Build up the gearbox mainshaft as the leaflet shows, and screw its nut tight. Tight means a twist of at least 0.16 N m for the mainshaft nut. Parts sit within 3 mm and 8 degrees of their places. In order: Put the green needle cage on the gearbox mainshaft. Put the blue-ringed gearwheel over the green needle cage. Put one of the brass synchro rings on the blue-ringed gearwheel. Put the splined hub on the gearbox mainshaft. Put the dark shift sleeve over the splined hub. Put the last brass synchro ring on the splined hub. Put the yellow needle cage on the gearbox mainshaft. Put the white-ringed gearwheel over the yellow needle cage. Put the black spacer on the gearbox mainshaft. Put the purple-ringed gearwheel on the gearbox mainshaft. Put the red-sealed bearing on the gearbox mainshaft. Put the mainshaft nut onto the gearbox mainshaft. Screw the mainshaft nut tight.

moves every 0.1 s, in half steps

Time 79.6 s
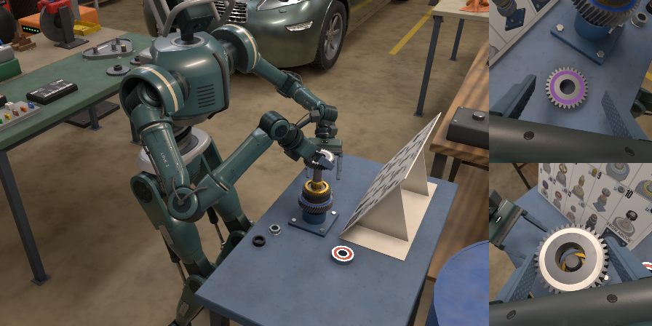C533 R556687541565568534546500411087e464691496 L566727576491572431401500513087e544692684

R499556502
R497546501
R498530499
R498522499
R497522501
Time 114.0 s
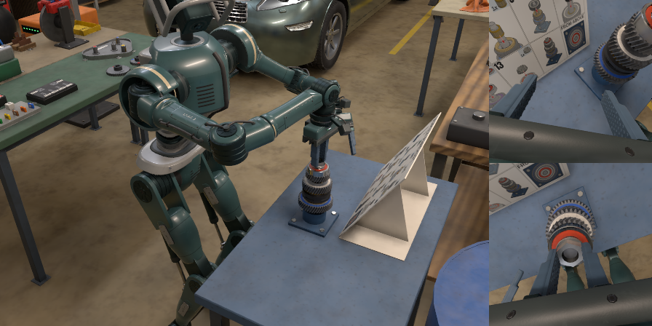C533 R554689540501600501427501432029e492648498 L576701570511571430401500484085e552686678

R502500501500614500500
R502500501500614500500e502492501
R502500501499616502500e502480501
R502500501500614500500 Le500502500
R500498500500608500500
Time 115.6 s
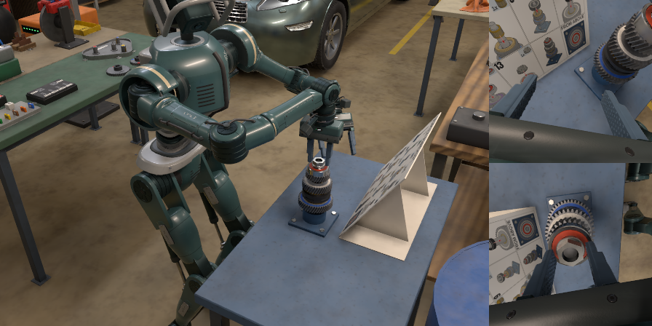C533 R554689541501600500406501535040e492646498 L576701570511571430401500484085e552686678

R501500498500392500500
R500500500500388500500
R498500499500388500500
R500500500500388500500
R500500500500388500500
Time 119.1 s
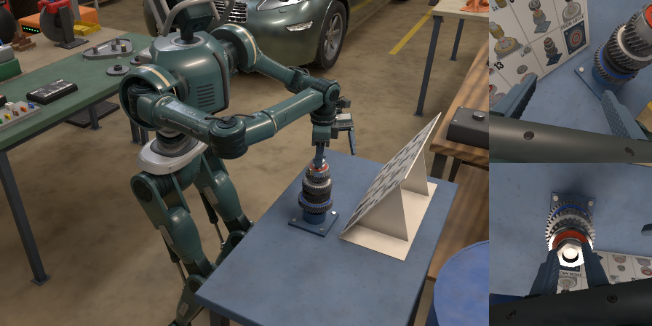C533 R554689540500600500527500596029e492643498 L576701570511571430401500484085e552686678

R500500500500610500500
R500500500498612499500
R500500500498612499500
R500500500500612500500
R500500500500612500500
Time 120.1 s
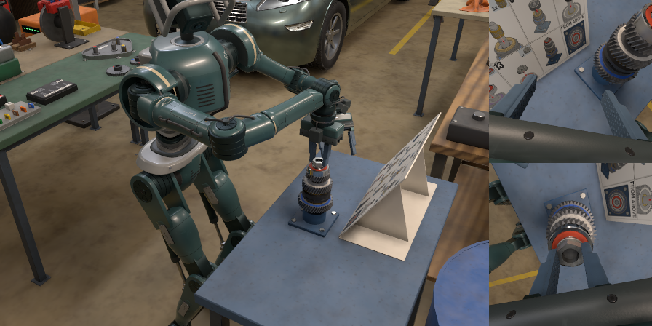C533 R554689540500600500576500435029e492644498 L576701570511571430401500484085e552686678

R500500500500612500500
R500500500500612500500
R500500500499612502500
R500500500499612502500
R500500500500612500500
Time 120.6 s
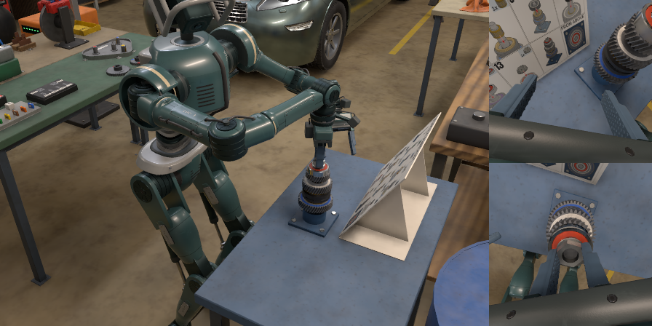C533 R554689540500600501486501401029e492644498 L576701570511571430401500484085e552686678

R500500500500612500500
R500500500500612500500
R500500500500612500500
R500500500500612500500
R500500500500612500500
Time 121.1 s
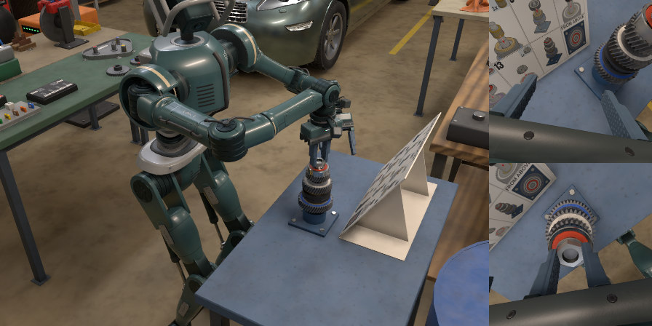C533 R554689540501600500409501459029e492645498 L576701570511571430401500484085e552686678

R500500500500612500500
R500500500499612502500
R500500500499606502500
R500500500500568500500
R500500500500526500500
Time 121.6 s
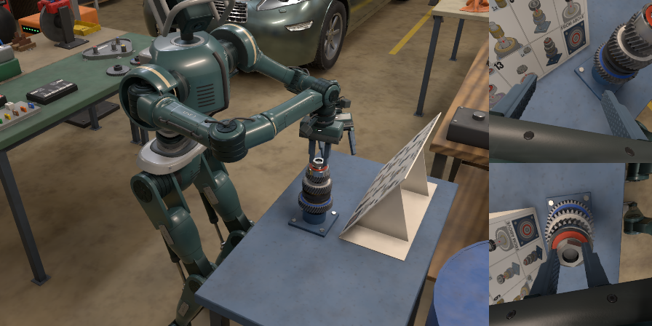C533 R554689540501600500411501545029e492645498 L576701570511571430401500484085e552686678

hold
hold
R500500500500500500511
hold
hold
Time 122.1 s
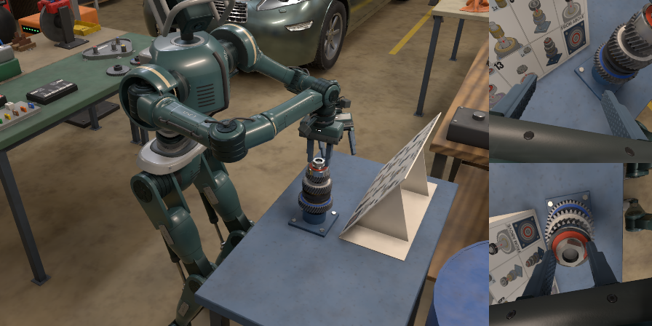C533 R554689540501600500412501547040e492645498 L576701570511571430401500484085e552686678

hold
R500500500500492500500
R500500500500454500500
R500500500500414500500
R500500500500394500500
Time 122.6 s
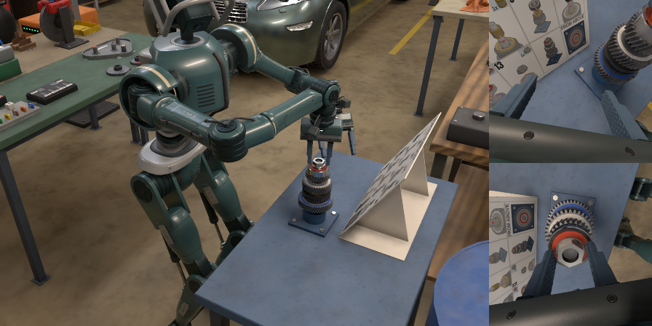C533 R554689540501600500400501508040e492645498 L576701570511571430401500484085e552686678

R500500500500390500500
R500500500500388500500
R500500500500388500500
R500500500500388500500
R500500500500388500500
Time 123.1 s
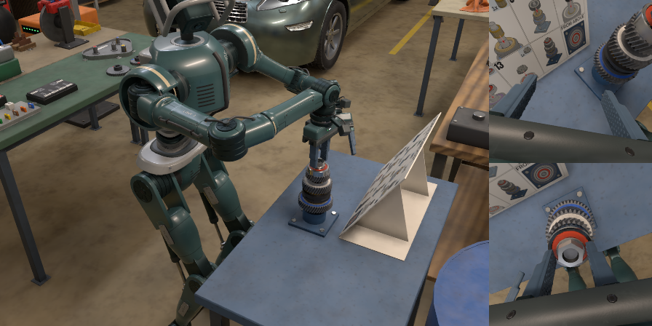C533 R554689540500600500440501420040e492645498 L576701570511571430401500484085e552686678

R500500500500388500500
R500500500500388500500
R500500500500388500500
R500500500500388500500
R500500500500388500500
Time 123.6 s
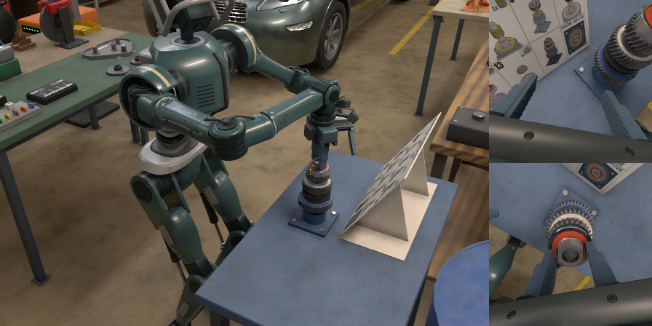C533 R554689540500600500536500407040e492644498 L576701570511571430401500484085e552686678

R500500500500388500500
R500500500500388500500
R500500500502388501500
R500500500502388501500
R500500500500388500500
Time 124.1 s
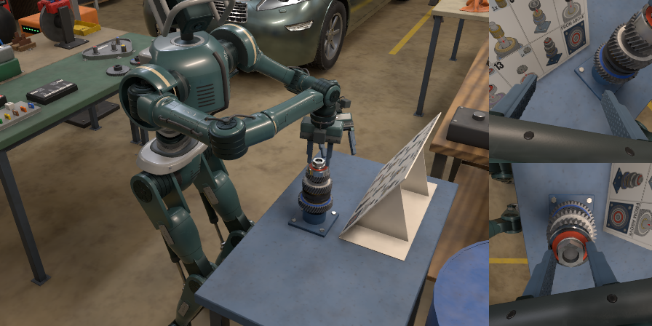C533 R554689540500600500598500480040e492644498 L576701570511571430401500484085e552686678

R500498500500388500500
R500498500500388500500
R500500500500388500500
R500502500500390500500
R501500498500390500500
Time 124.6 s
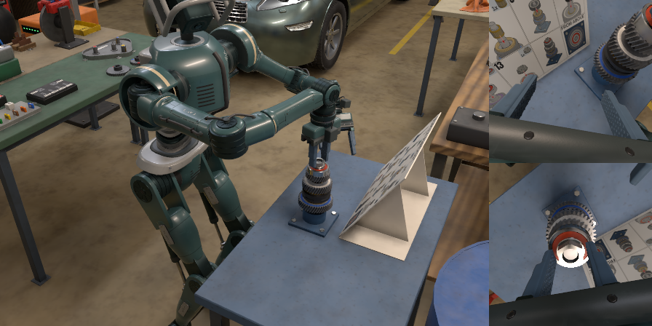C533 R554689540500600499569500572040e492643498 L576701570511571430401500484085e552686678

R501500498500388500500
R500500500500388500500
R500500500500396500500
R500500500500432500500
hold
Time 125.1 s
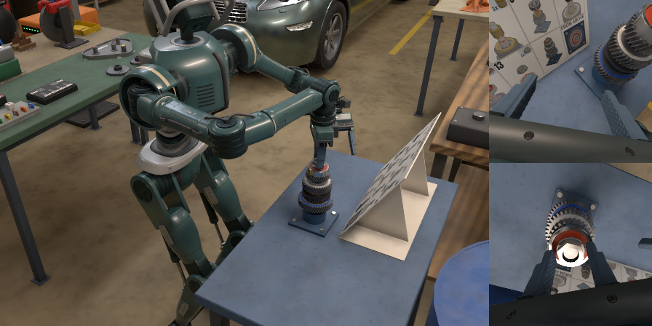C533 R554689540501600499496501600040e492643498 L576701570511571430401500484085e552686678

hold
R500500500500500500484
hold
hold
R500500500
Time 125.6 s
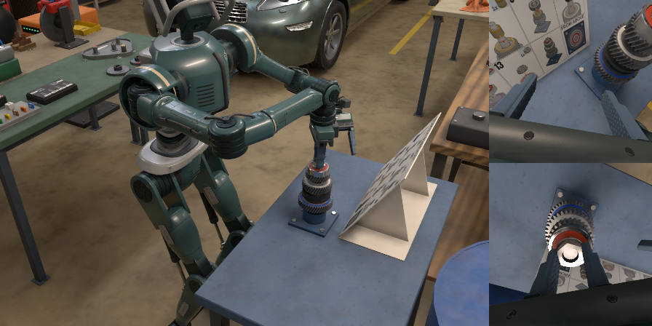C533 R554689540501600499496501600029e492643498 L576701570511571430401500484085e552686678

R500500500500508500500
R500500500500546500494
R500500500500586500500
R500500500500606500500
R500500500500612500500
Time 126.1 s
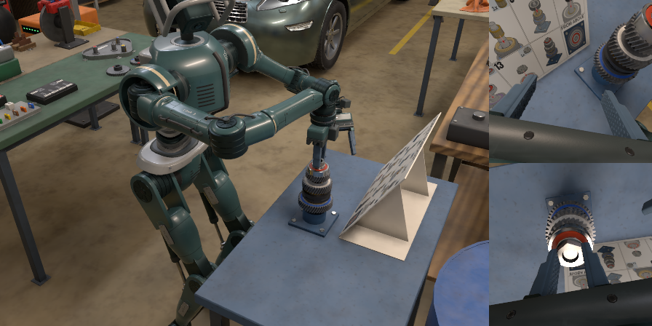C533 R554689540500600499553500585029e492643498 L576701570511571430401500484085e552686678

R500500500500612500500
R500500500500612500500
R500500500500612500500
R500500500500612500500
R500500500500612500500
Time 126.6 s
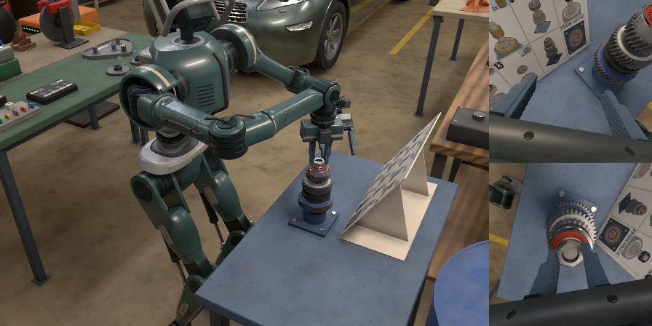C533 R554689540500600500599500510029e492643498 L576701570511571430401500484085e552686678

R500500500500612500500
R500500500500612500500
R500500500500612500500
R500500500500612500500
R500500500500612500500
